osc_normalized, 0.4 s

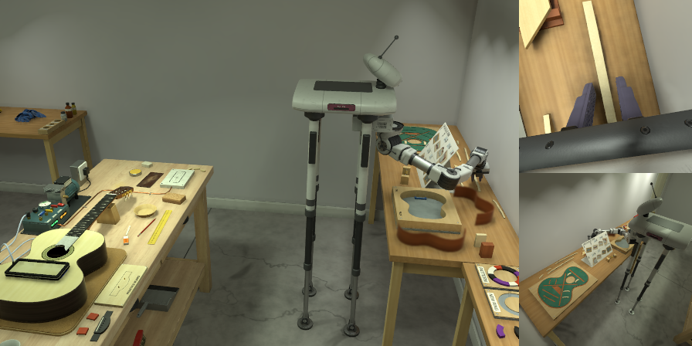R 765 188 24, 15 45 -88, 99 -4 15, 29. Base. Camera -15 -2491 1256, -16 89 -43, 99 17 -1

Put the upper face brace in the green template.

[0.003, 0.003, -0.008, 0.000, 0.000, 0.000, 1.00, 0.000, 0.000, 0.000]
